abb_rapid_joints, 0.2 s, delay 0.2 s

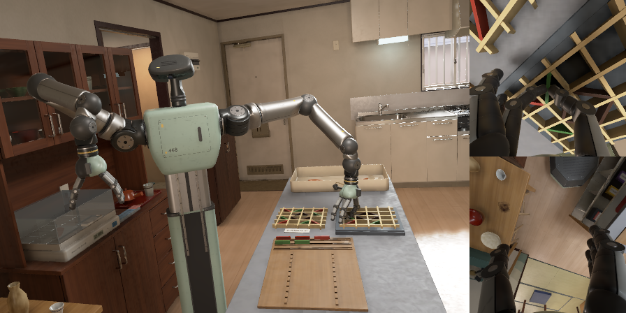R joints -23 134 31 120 -68 33 57, 445 -326 357, 0 0 -100, 0 100 0, 126, tips 0 -75 145, 23 74 147, 0 74 147, -23 74 147. L joints 54 103 -97 90 -48 14 6, 234 661 42, 3 -11 -99, -28 95 -11, 0, tips 0 9 144, 23 -78 145, 0 -8 146, -23 -78 145. Torso joints 833. Base. Camera 1659 -128 687, -96 20 -20, 23 97 -11
T_ROB_R: MoveAbsJ [-23.4,133.7,30.5,119.7,-67.6,33.3,57.1], vmax, fine, tool0;
T_ROB_R: g_MoveTo 126.1;
T_ROB_R: Set_thumb [0.0,-75.3,145.1];
T_ROB_R: Set_index [23.0,73.6,146.7];
T_ROB_R: Set_middle [0.0,73.6,146.7];
T_ROB_R: Set_ring [-23.0,73.6,146.7];
T_ROB_L: MoveAbsJ [54.4,102.7,-96.5,89.7,-48.0,13.9,5.8], vmax, fine, tool0;
T_ROB_L: g_MoveTo 0.0;
T_ROB_L: Set_thumb [0.0,9.4,144.2];
T_ROB_L: Set_index [23.0,-77.7,144.9];
T_ROB_L: Set_middle [0.0,-7.7,146.4];
T_ROB_L: Set_ring [-23.0,-77.8,144.9];
Set_torso [832.5];
Set_base [0.0,0.0,0.0];

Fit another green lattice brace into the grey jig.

T_ROB_L: MoveAbsJ [54.2,102.3,-96.8,89.3,-47.5,13.9,5.8], vmax, fine, tool0;
T_ROB_L: Set_thumb [0.0,10.4,144.2];
T_ROB_L: Set_index [23.0,-77.8,144.9];
T_ROB_L: Set_middle [0.0,-7.7,147.4];
T_ROB_L: Set_ring [-23.0,-78.3,145.2];
